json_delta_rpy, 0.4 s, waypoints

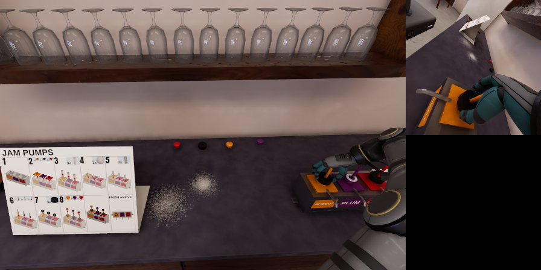R 420 -286 141, 0 0 -100, 40 92 0, 38, tips 12 14 104, 18 65 105, 3 65 105. Base. Camera 25 154 662, 78 -3 -63, -4 -100 0

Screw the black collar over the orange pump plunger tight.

{"arm": {"position": {"x": 0.9, "y": 1.2, "z": 0.1}, "rotation": {"roll": 0.0, "pitch": 0.1, "yaw": -58.3}, "grip": 0.29, "thumb": {"thumb_x": 1.8, "thumb_y": 13.1, "thumb_z": -1.9}, "index": {"index_x": -0.5, "index_y": -8.9, "index_z": -1.0}, "middle": {"middle_x": 0.0, "middle_y": -5.0, "middle_z": -1.0}}}
